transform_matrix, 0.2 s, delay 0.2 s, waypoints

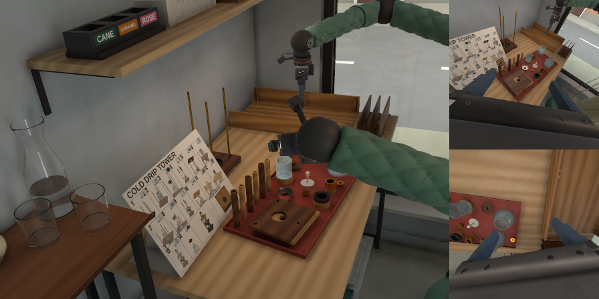R 784 -261 256, 0 0 -100, 0 -100 0, 110. L 763 486 433, 25 -83 -50, -96 -29 0, 110. Camera 710 1385 927, 21 -85 -49, -98 -20 -9
right matrix: 1.000 0.000 -0.002 0.784 0.000 -1.000 -0.002 -0.261 -0.002 0.002 -1.000 0.256; gripper: 0.110
left matrix: 0.146 -0.957 0.252 0.763 -0.476 -0.291 -0.830 0.486 0.867 0.001 -0.498 0.433; gripper: 0.110

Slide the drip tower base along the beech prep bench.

right matrix: 1.000 -0.001 -0.001 0.793 -0.001 -1.000 0.000 -0.257 -0.001 0.000 -1.000 0.252; gripper: 0.070
left matrix: 0.144 -0.956 0.255 0.763 -0.475 -0.293 -0.830 0.486 0.868 -0.002 -0.497 0.433
